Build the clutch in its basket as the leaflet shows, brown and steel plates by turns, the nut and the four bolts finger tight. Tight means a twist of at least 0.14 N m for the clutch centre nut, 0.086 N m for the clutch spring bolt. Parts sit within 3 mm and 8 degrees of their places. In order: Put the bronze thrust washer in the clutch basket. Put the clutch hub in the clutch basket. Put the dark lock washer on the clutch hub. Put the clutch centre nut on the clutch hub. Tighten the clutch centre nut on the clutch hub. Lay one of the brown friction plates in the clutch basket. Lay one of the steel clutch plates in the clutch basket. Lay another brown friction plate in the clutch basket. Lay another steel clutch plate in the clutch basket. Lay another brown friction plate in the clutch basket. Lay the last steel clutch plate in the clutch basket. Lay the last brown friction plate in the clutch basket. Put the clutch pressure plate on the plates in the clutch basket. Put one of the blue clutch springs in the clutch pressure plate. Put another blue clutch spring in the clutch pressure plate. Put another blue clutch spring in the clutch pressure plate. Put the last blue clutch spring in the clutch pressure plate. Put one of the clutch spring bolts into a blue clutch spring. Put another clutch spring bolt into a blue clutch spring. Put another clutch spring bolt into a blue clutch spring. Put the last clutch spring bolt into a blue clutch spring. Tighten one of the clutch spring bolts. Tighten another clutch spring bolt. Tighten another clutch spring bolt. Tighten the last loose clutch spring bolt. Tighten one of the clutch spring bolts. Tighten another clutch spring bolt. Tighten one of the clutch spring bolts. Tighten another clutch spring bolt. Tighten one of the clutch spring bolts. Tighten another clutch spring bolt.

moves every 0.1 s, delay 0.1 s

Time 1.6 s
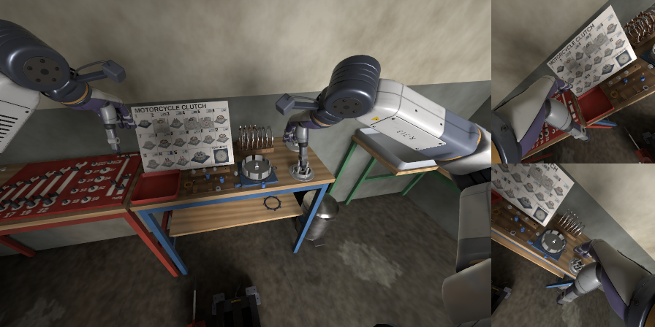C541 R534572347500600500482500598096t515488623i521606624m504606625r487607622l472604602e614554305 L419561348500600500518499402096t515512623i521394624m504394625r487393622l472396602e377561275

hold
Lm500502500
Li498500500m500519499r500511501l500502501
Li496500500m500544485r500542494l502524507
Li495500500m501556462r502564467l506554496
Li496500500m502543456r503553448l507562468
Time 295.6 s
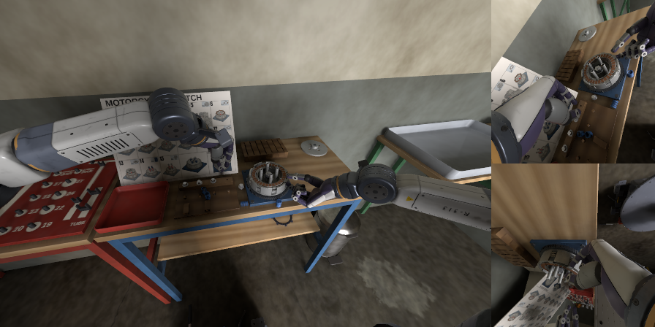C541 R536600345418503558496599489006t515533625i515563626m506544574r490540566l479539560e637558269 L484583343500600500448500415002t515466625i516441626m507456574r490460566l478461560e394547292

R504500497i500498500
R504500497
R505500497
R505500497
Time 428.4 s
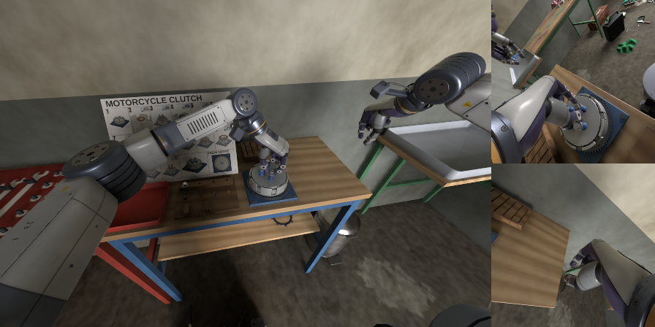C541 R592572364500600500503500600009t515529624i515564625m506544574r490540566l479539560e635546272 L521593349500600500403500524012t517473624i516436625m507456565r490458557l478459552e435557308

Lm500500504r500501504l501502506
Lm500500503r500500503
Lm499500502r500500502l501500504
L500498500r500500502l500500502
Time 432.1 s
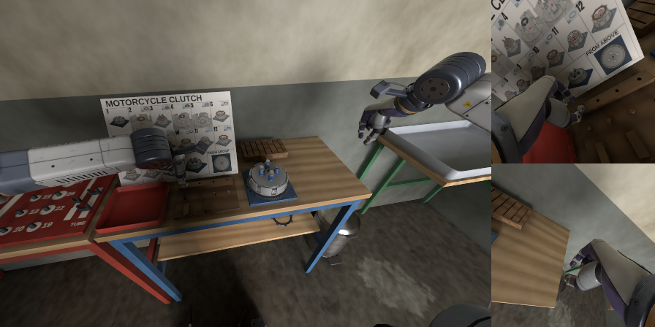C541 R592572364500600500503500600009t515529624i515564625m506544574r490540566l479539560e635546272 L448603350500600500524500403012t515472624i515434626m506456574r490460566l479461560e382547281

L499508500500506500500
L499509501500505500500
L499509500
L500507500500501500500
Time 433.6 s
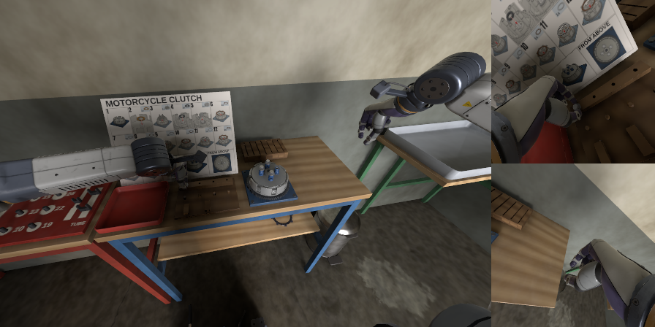C541 R592572364500600500502500600009t515529624i515564625m506544574r490540566l479539560e635546272 L448608350500600500516500401005t515468624i515439626m506456574r490460566l479461560e381550280

Lt500496500i501506500
hold
Lt500498499i501504498
Lt500494498i501508497m500500498r500500499l500500499
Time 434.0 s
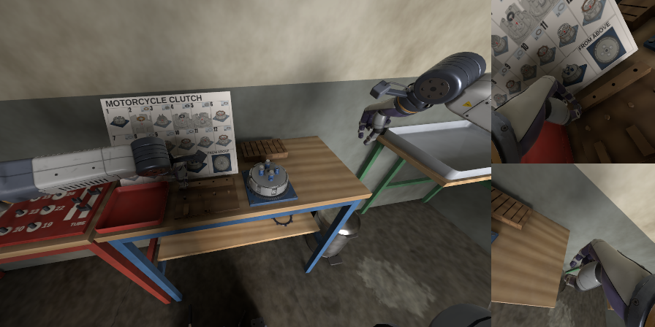C541 R592572364500600500502500600009t515529624i515564625m506544574r490540566l479539560e635546272 L448608350500600500516500401002t516466625i516442627m506456574r490460566l479461560e381550280

Lt501490497i502511496m500500497r500500497l501500497
Lt501489496i502512496m500500497
Lt501488497i502512496m500500497r500500497
Li502513496m500500497r500500497l501500497
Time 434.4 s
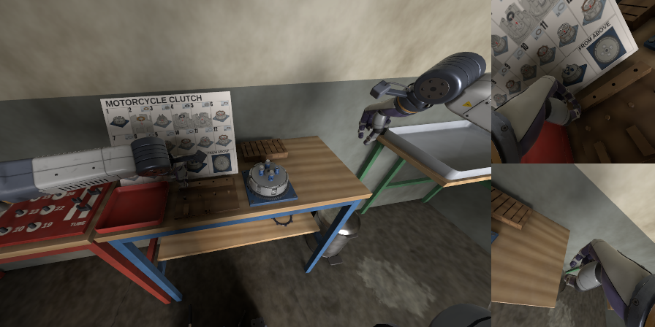C541 R592572364500600500502500600009t515529624i515564625m506544574r490540566l479539560e635546272 L448608350500600500516500401001t516465624i517443626m506456571r490460563l479461557e381550280

Lt501490497m500500497
Lm500500497r500500497
Li501513495m500500497r500500497l500500498
L500500500
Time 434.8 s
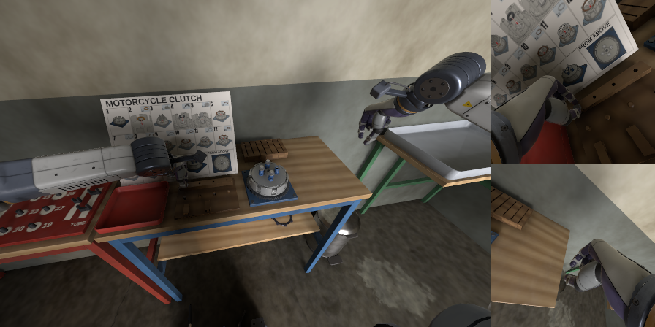C541 R592572364500600500503500600009t515529624i515564625m506544574r490540566l479539560e635546272 L448608350500600500516500401000t515465624i517443626m506456568r490460560l480461555e381550280

L500498500m500500497r500499497l500499498
L500494500e501492500
L501488500e501491500
L503483500t502488496i502511496m500499498r499499499l500499499e501491500
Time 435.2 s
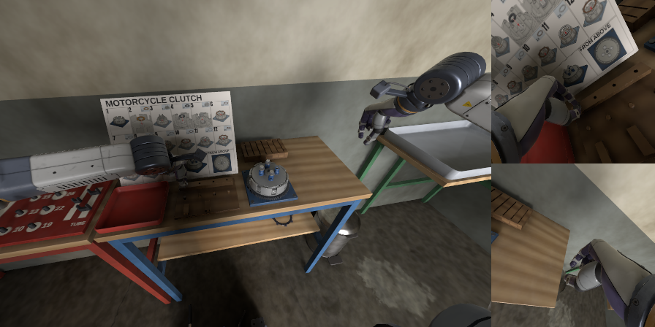C541 R592572364500600500503500600009t515529624i515564625m506544574r490540566l479539560e635546272 L448607350500600500516500401001t515466624i516444626m506456565r491459557l479460552e381549280

L509478500500499500500e505489504
L516472501500498500500
L525465503500497500500r500498499l500499499
L533462503500497500500
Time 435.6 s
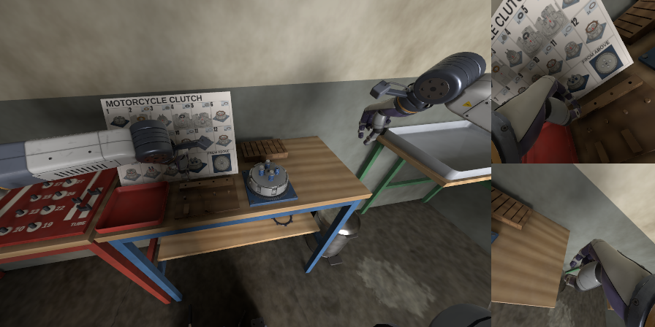C541 R592572364500600500502500600009t515529624i515564625m506544574r490540566l479539560e635546272 L454595350500600500519500402001t516465624i516443626m506455563r490458556l478459551e386542284

L540464503499495500500
L544472503499492500500e541478525
L550482504500490500500e550480527
L554492504500488500500
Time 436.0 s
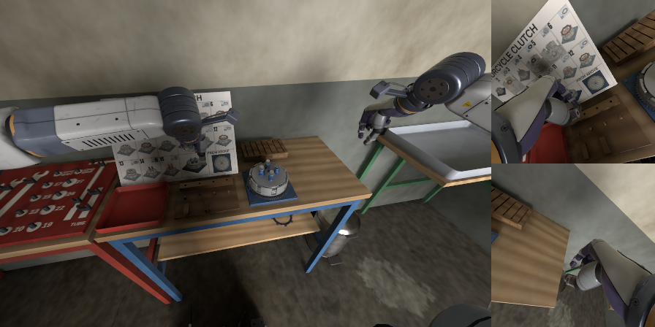C541 R592572364500600500503500600009t515529624i515564625m506544574r490540566l479539560e635546272 L472582352500600500529500404001t516465624i516443626m506455563r490457556l478458551e402534294

L557498505500486500500
L557500505500485500500
L557500504500486500500e568497517
L558501504500486500500e570498511
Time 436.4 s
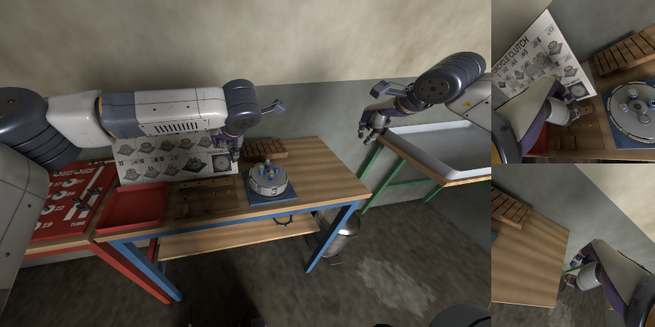C541 R592572364500600500503500600009t515529624i515564625m506544574r490540566l479539560e635546272 L493582354500600499546499411001t516465624i516443626m506455563r490457556l478458551e422532302

L557503504501488501500e569502506
L557507504501490500500e567506501
L550511504500493500500
L541513503500495500500
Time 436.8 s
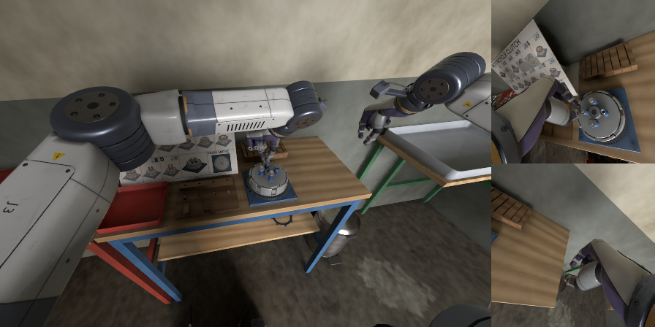C541 R592572364500600500503500600009t515529624i515564625m506544574r490540566l479539560e635546272 L517584355500600500560500420001t516465624i516443626m506455563r490457556l478458551e451533305

L524512502
L510511501
L501507501
hold
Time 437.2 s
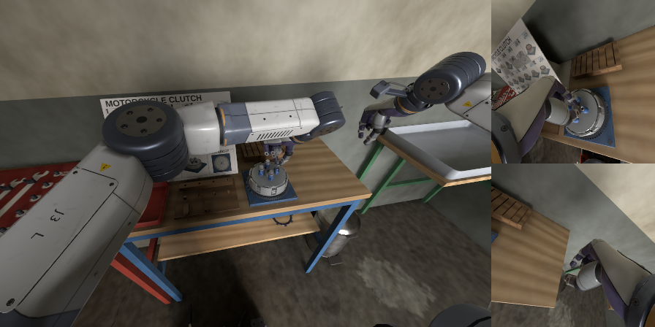C541 R592572364500600500502500600009t515529624i515564625m506544574r490540566l479539560e635546272 L526589356500600499562500422001t516465624i516443626m506455563r490457556l478458551e465538304

L499500500
hold
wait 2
L500500500
L501501501
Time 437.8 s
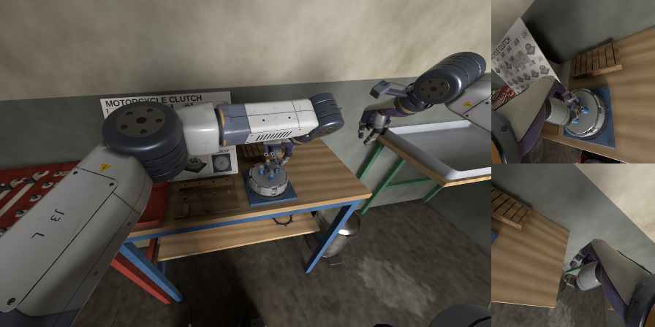C541 R592572364500600500502500600009t515529624i515564625m506544574r490540566l479539560e635546272 L526589356500600500562500422001t516465624i516443626m506455563r490457556l478458551e465538304

L502502501e503506501
L501503501e502509502
L500503500e500508502
L500502500e500504501
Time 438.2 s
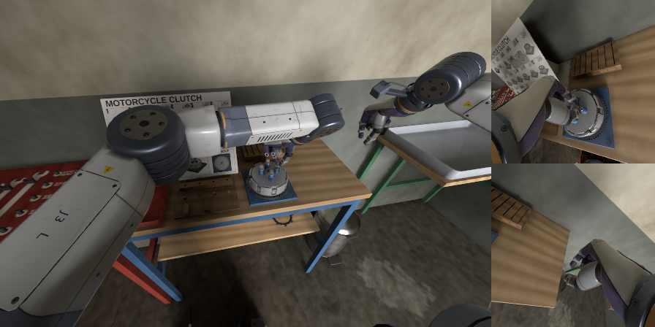C541 R592572364500600500503500600009t515529624i515564625m506544574r490540566l479539560e635546272 L526589356500600500562500422001t516465624i516443626m506455563r490457556l478458551e465540305

L500502500e501503501
L500502500
L500503500
L500504500
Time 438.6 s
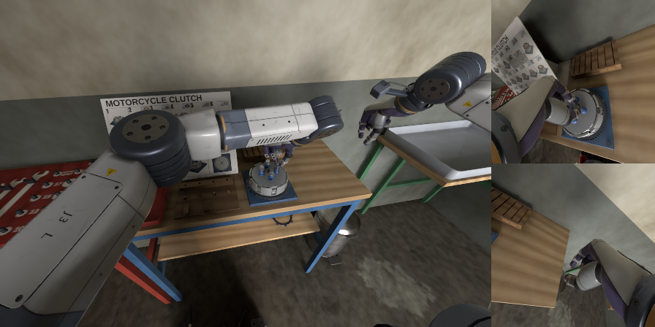C541 R592572364500600500503500600009t515529624i515564625m506544574r490540566l479539560e635546272 L526590357500600500562500422001t516465624i516443626m506455563r490457556l478458551e465541305

L500505500
L500505499
L500504499
hold
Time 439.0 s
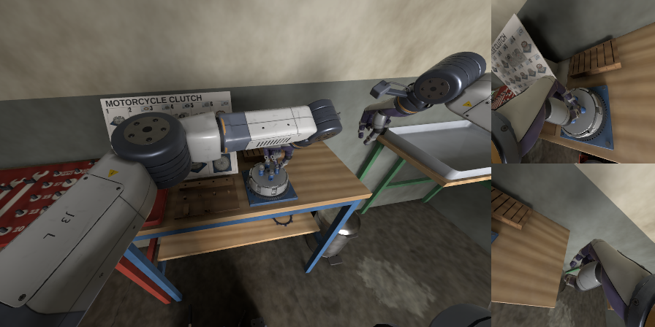C541 R592572364500600500502500600009t515529624i515564625m506544574r490540566l479539560e635546272 L526592356500600500562500422001t516465624i516443626m506455563r490457556l478458551e465542305

L500501500
hold
L500500500
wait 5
L500500500500502500500
L500500500500512500500
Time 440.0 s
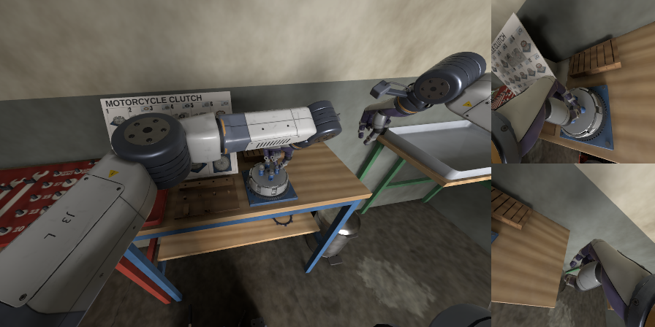C541 R592572364500600500503500600009t515529624i515564625m506544574r490540566l479539560e635546272 L526593356500600500562500422001t516465624i516443626m506455563r490457556l478458551e465542305

L500500500500526500500
L500500500500541500500
L500500500500552499500e448499505
L500500500500557499500
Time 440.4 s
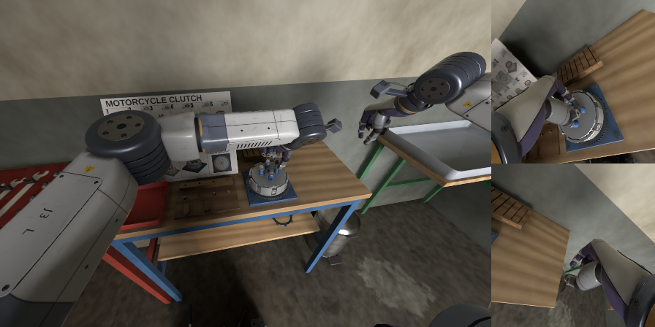C541 R592572364500600500502500600009t515529624i515564625m506544574r490540566l479539560e635546272 L526593357499600500513500401001t516465624i516443626m506455563r490457556l478458551e449542308

L500500500500558499500
L500500500500553499500e463514500
L500500500500549499500e474510499
L500500500500546500500
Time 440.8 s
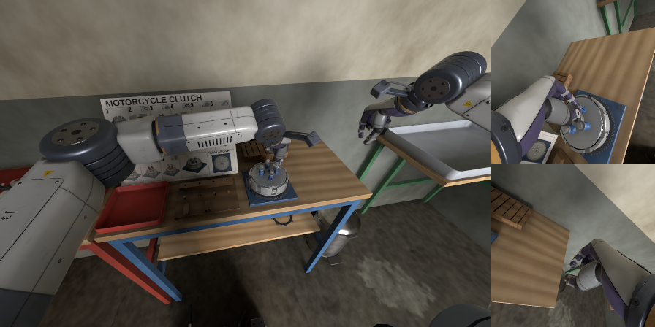C541 R592572364500600500502500600009t515529624i515564625m506544574r490540566l479539560e635546272 L526593356499600500439500421001t517465624i516443626m506455563r490457556l478458551e434546307

L500500501500545500500
L500500501499544499500
Re500500500 L500500501499540499500t499489497i502512496e512515502
Re500500500 L500500501500534499500e516501502
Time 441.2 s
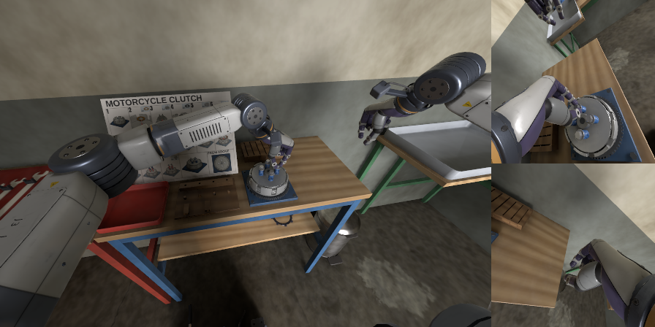C541 R592572364500600500503500600009t515529624i515564625m506544574r490540566l479539560e635546272 L527593356500600500404500471001t517465624i516443626m506455563r490457556l478458551e435554308

L500500501500522500500
hold
hold
hold
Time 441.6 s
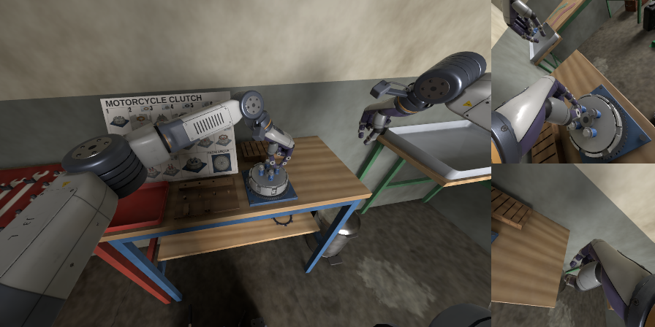C541 R592572364500600500503500600009t515529624i515564625m506544574r490540566l479539560e635546272 L527593357500600500400500490001t517466625i516444626m506455563r490457556l478458551e438554309

Ri500501500 Lt499493498i501506498
L500500501t500499500i500501500
Lt500502500i500498500
Lt500504500i500496500
Lt499507499i499491499m500500502r500501502l500501501
Lt498507499m500502504r500502504l500501504
Lt498503500i499495500m500501508r500503505l501502506
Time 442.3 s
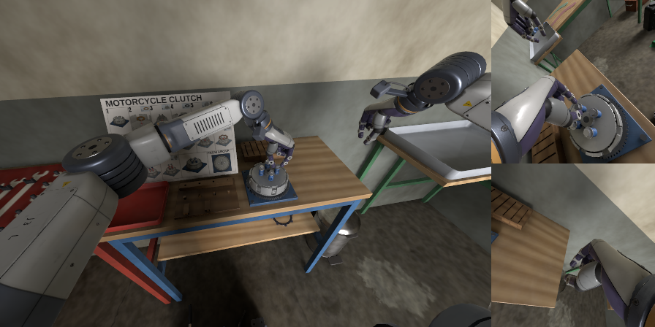C541 R592572364500600500502500600010t515529624i515564625m506544574r490540566l479539560e635546272 L527593357500600500401500490012t517472624i516436625m507455565r490458557l478459552e438554308

Lt498500500m500500505r500501506
R496501499500499500500 Lm500500503l500500502
R487503499500496500500 Lm500500502r500500504l500500502
R473506497500492500500 L500498500t500499500l500501502
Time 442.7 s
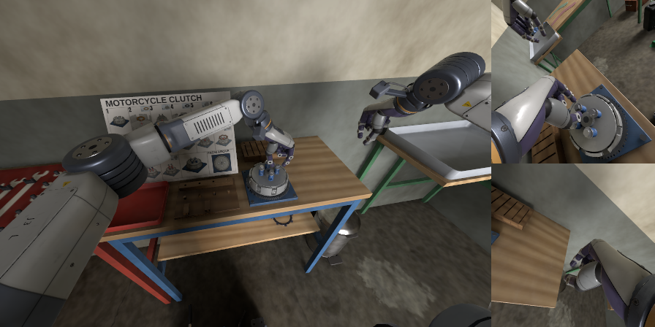C541 R589573364500600500500500600010t515529624i515564625m506544574r490540566l479539560e635546273 L527593357500600500401500490012t515472624i515434626m507456570r490459563l478460557e438554309

R459510496500487500500 L500494500m500500502r500500502l501501503e499491499
R450512495500485500500 L500491500m500500502l500500502e499487499
R447513494500484500500 L499489500m500500502r500500501l500500501
R447513494500484500500 L495490499500498500500m500500502
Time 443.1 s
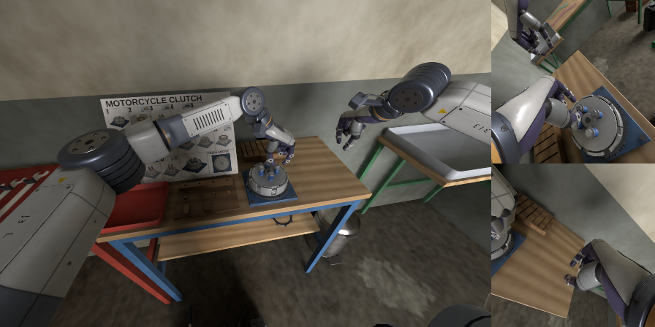C541 R573577362500600500483500599010t515529624i515564625m506544574r490540566l479539560e633544276 L527590357500600500401500490011t515472624i515434626m507457572r490459565l479461559e438551308

R447513494500483501500 L485493496500494500500
R446513494500483501500 L472493493500488500500
R447512494500484500500e482487525 L458491488500482500500
R447512494500484500500e480486526 L449489485500477500500e440480481
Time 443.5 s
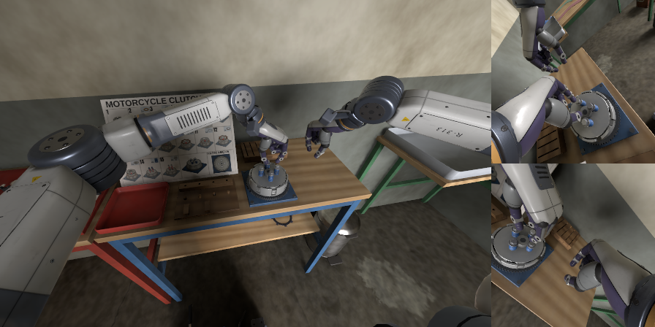C541 R550583359500600500460500591010t515529624i515564625m506544574r490540566l479539560e628540285 L518587354500600500403499477011t515472624i515434626m507457574r490460566l478461559e430548307

R450512494500485501500e479489526 L446489484500476500500e443478476
R456513495500487501500 L447489485500476500500e447479473
R466513496500489501500 L447489485499476500500e451481470
R478512498500493500500 L447489485499476500500e456483468
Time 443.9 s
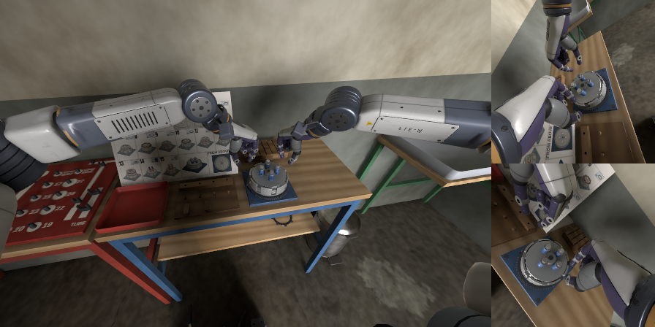C541 R531588357500600500442500581010t515529624i515564625m506544574r490540566l479539560e619534296 L496582348500600501416500445011t515472624i515434626m507457574r490460566l478461559e406540298

R489512499500496500500 L446488485499476500500e458485465
R496510499 L446488485500476500500e462487464
R500508500 L446488485500476500500e466490463
R500505500 L446489485499476501500e469493463
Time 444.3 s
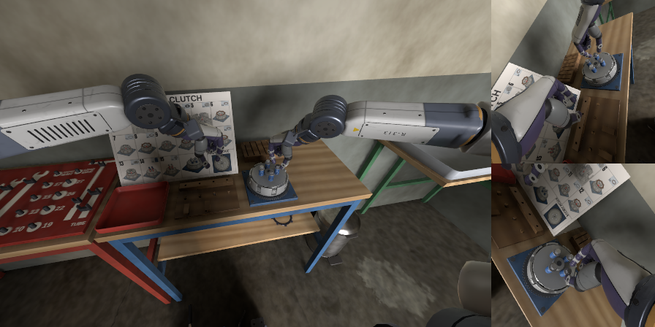C541 R526593356500600500437500578010t515529624i515564625m506544574r490540566l479539560e615535300 L471577341500600501444501417011t515472624i515434626m507457574r490460566l478461559e384532279

L446489485499476501500e472495463
R500500500 L447489486499476501500e475497464
L446489485499476500500e477500463
L451490487500478500500e481501466
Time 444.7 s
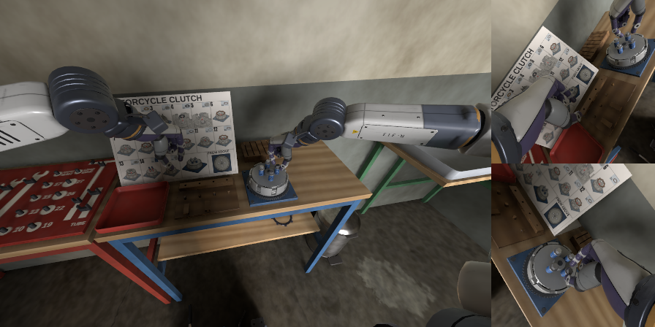C541 R526593356500600500437500578010t515529624i515564625m506544574r490540566l479539560e615535300 L448572334501600500476500403011t515472624i515434626m507457574r490460566l478461559e373531263

L462492490500483501500
L477495494499490501500
L490498498499496501500
L498499500
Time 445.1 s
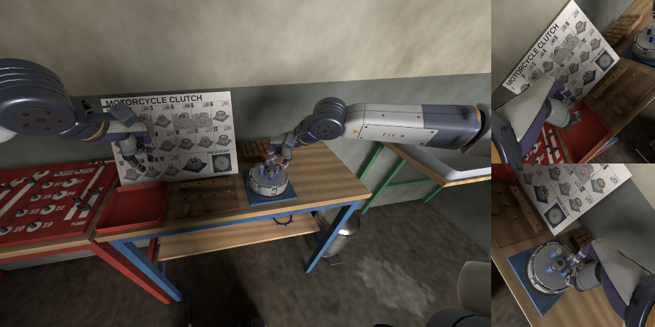C541 R526593356500600500437500578010t515529624i515564625m506544574r490540566l479539560e615535300 L437570331500600500492500400011t515472624i515434626m507457574r490460566l478461559e369532255

hold
hold
Rt500506500i500497501
hold
Ri500496500
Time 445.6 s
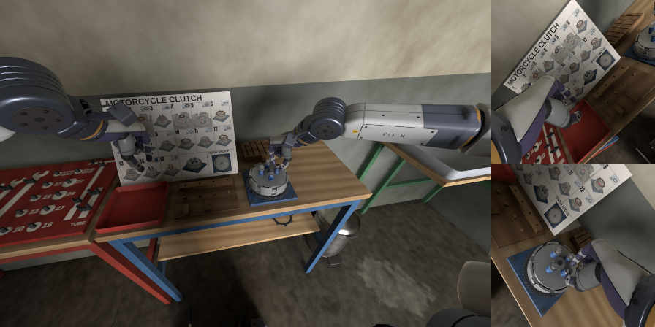C541 R526593356500600500437500578009t515530625i515564625m506544574r490540566l479539560e615535300 L437569331500600500492500400011t515472624i515434626m507457574r490460566l478461559e369532255

Rt500505500i501493500
Rt500500499i501493500
hold
Rt500506498i500495498
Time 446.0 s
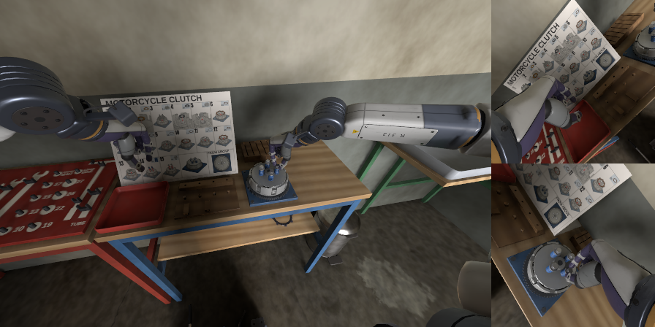C541 R526593356500600500437500578002t515534625i516559626m506544574r490540566l479539560e615535300 L437569331500600500492500400011t515472624i515434626m507457574r490460566l478461559e369532256

Rt501513497i501491496m500500497r500500498l500500498
Rt501518495i502486494r500500497l501500497
Rm500500497
Rt502515495m500500497r500500497l501501497
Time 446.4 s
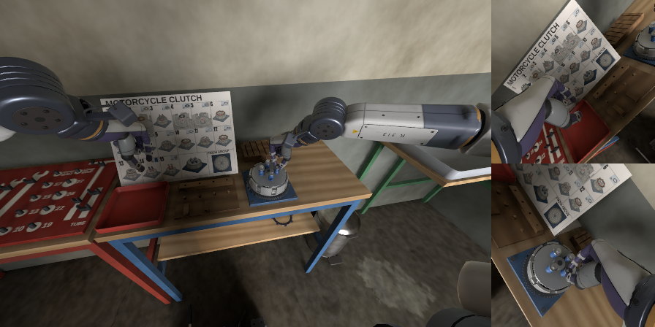C541 R526593356500600500437500578000t515535624i516557626m506544572r490540564l479539558e615535300 L437569331500600500492500400011t515472624i515434626m507457574r490460566l478461559e369532256

Rm500500497r500500497
Rm500500497l500500498
Rm500500497r500500497l500500498
hold
R500500500500502500500m500500497r500501497l500501498
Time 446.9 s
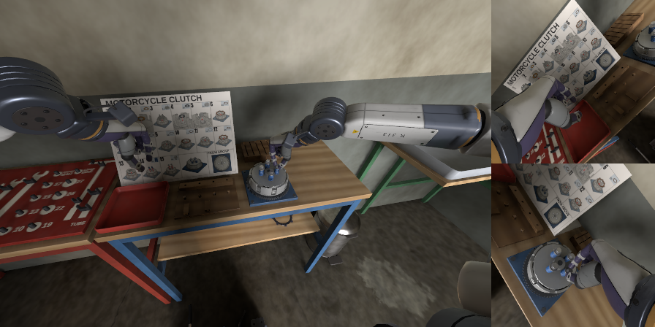C541 R526593356500600500437500578000t515535624i516557626m506544567r490540559l479540554e615535300 L437569331500600500492500400011t515472624i515434626m507457574r490460566l478461559e369532256

R500500500500512500500
R500500500500525500500m500500497r500501498l500501498
R500501500500538500500
R500501500500549500500
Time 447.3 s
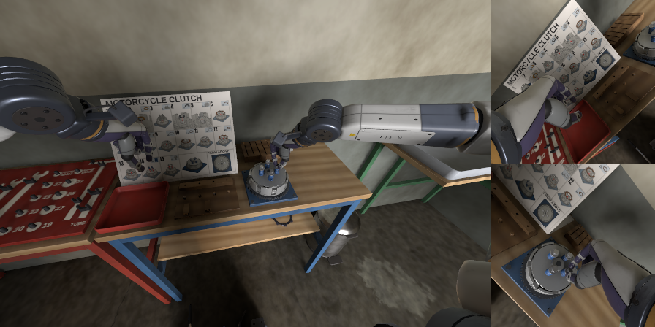C541 R526593356500600500458500591000t515535624i516557626m506544565r490541557l478541552e614533301 L437569331500600500492500400011t515472624i515434626m507457574r490460566l478461559e369532256

R500501500500555500500m500501498r500501499l500501499
R500501500500558500500
R500501499499559500500
R500501499499559499500r499501499
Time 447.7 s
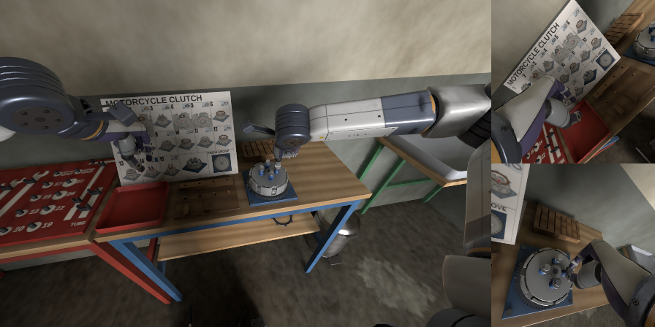C541 R527593356499600500545500589001t515535624i516557626m506545563r490542556l478542551e595527314 L437569331500600500492500400011t515472624i515434626m507457574r490460566l478461559e369532256

R500501499499560499500e448489520
R500501499499559499500e448483513
R499501499499560499500e451481507
R499501499499560500500e460492507
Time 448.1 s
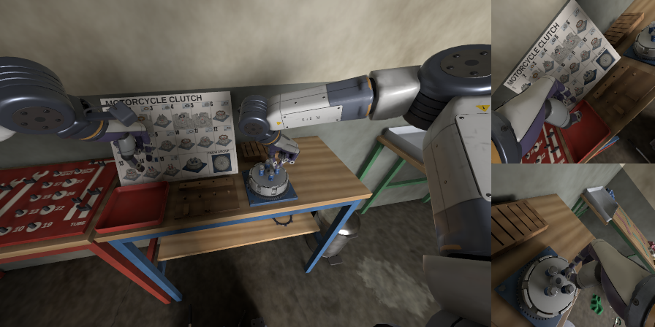C541 R527593356500600500597500524001t515535624i516557626m506545562r490542556l478542551e574521319 L437569331500600500492500400011t515472624i515434626m507457574r490460566l478461559e369532256

R499501499500559500500
R499501499500558500500
R499501499499558500500e492514507
R499501499499559501500
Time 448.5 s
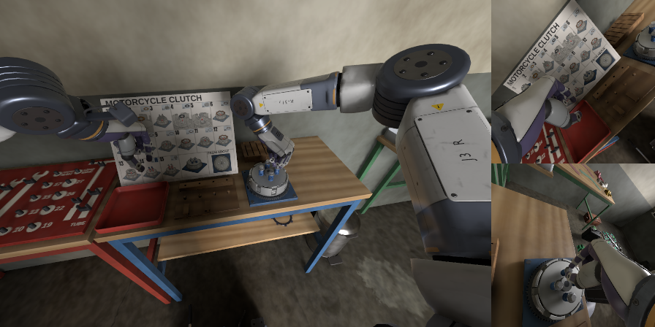C541 R526593356500600501587500451001t516535624i516557626m506545562r490542556l478542551e567523322 L437570331500600500492500400011t515472624i515434626m507457574r490460566l478461559e369532255

R499501500500559501500
R499501500500559501500
R499501500500559501500
R499501500500558500500
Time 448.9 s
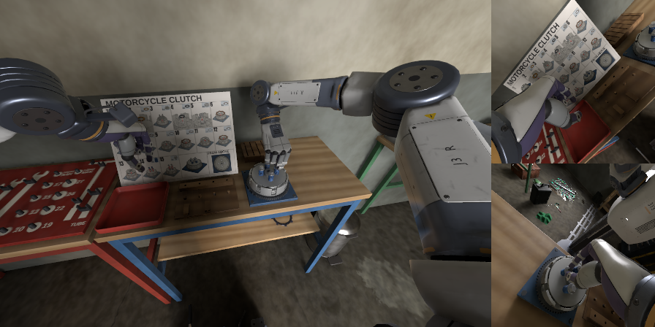C541 R526593356500600500519500402001t516535624i516557626m506545562r490542556l478542551e570529323 L437570331500600500492500400011t515472624i515434626m507457574r490460566l478461559e369532255

R499501500500559500500
R499501500500560501500
R500501501501560501500e551499477
R500501501501559500500
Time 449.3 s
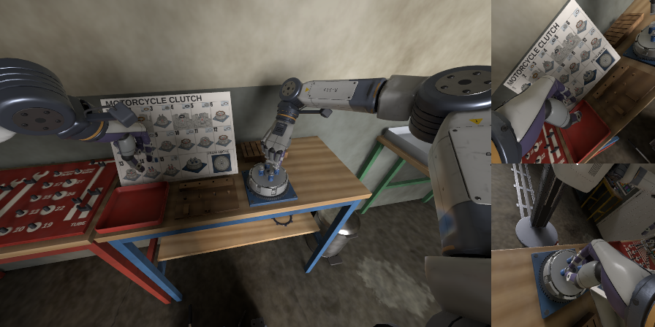C541 R526593356500600500439500421001t516535624i516557625m506545562r490542556l478542551e585529319 L437570331500600500492500400011t515472624i515434626m507457574r490460566l478461559e369532256

R500500501500552501500e543499474
R500500500500541501500
R500500500500525501500e520502486
hold
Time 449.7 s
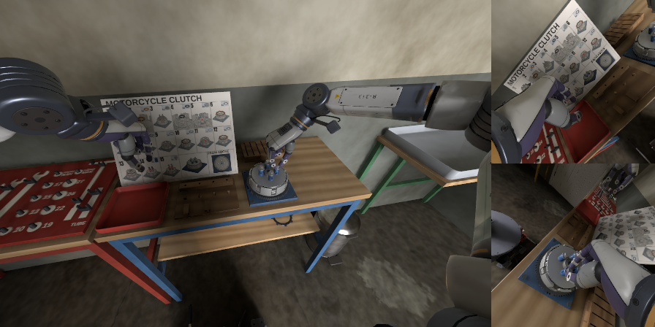C541 R526593356500600500402500480001t515535624i516557625m506545562r490542556l478542551e604528308 L437570331500600500492500400011t515472624i515434626m507457574r490460566l478461559e369532256

hold
R499500500501500500500
hold
R499500500500500500500
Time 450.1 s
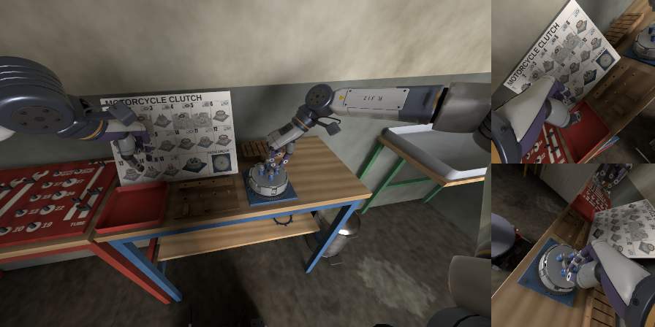C541 R526593356500600500402500482001t515535624i516557625m506545562r490542556l478542551e605528307 L437569331500600500492500400011t515472624i515434626m507457574r490460566l478461559e369532255

Rt501510497i502491497
Rt500502499i500498499
Rt500499500i500502500
Rt500497500i499504500
Rt500495500i499506500m500500501r500500501l500500501
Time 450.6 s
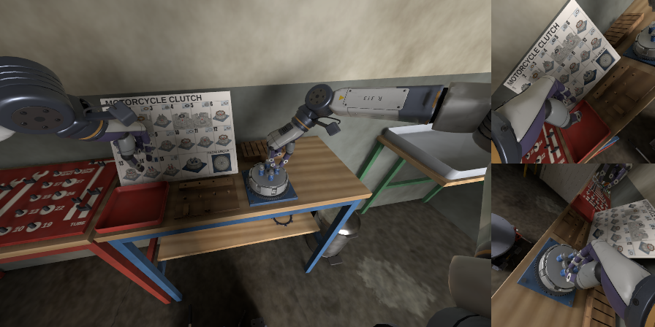C541 R526593356500600500402500482003t515533624i516557625m506545562r490542556l478542551e605528308 L437569331500600500492500400011t515472624i515434626m507457574r490460566l478461559e369532256

Ri499506500m500499505r500500503l501498503
Rm500499504r500499504l501497504
Rt501500500m500499507r500498507l500499503
Rm500500503r500500504l500499502
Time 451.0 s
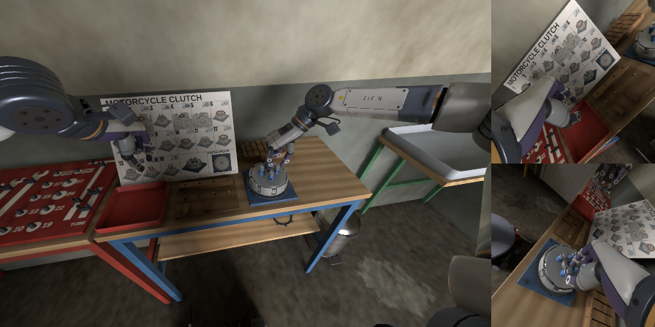C541 R526593356500600500402500482010t515529624i515564625m506544566r490542559l478540554e605528308 L437569331500600500492500400011t515472624i515434626m507457574r490460566l478461559e369532255

Rt500501500r500500504l500500502
R500500500500496500500m500500502r500500502
R500500500500485500500r500500502l501500502
R500501500500472500500r500500502
